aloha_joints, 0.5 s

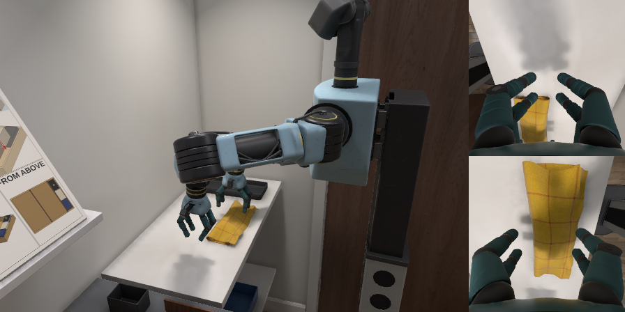R joints 25 13 -47 101 25 -105 -132, 417 -52 69, 8 0 -100, -100 -4 -8, 85, tips 18 -51 131, 19 51 132, -19 50 131, -19 -50 131. L joints 92 48 -119 110 -103 63 68, 436 191 98, 7 0 -100, 100 4 7, 31, tips 18 23 131, 19 -24 131, -19 -23 131, -19 23 131. Torso joints 791. Base. Camera -37 970 702, 37 -85 -37, -92 -39 -3
[1.613, 0.838, -2.069, 1.927, -1.789, 1.092, 1.190, 0.27, 0.018, 0.023, 0.131, 0.019, -0.024, 0.131, -0.019, -0.023, 0.131, -0.019, 0.023, 0.131, 0.436, 0.229, -0.824, 1.767, 0.431, -1.829, -2.302, 0.77, 0.018, -0.051, 0.131, 0.019, 0.051, 0.132, -0.019, 0.050, 0.131, -0.019, -0.050, 0.131, 0.791, 0.000, 0.000, 0.000]

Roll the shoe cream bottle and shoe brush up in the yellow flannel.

[1.621, 0.858, -2.070, 1.918, -1.779, 1.098, 1.158, 0.27, 0.018, 0.024, 0.131, 0.019, -0.024, 0.131, -0.019, -0.023, 0.132, -0.019, 0.023, 0.132, 0.488, 0.160, -0.847, 1.675, 0.420, -1.812, -2.295, 0.77, 0.018, -0.051, 0.131, 0.019, 0.052, 0.131, -0.019, 0.051, 0.131, -0.019, -0.051, 0.131, 0.791, 0.000, 0.000, 0.000]
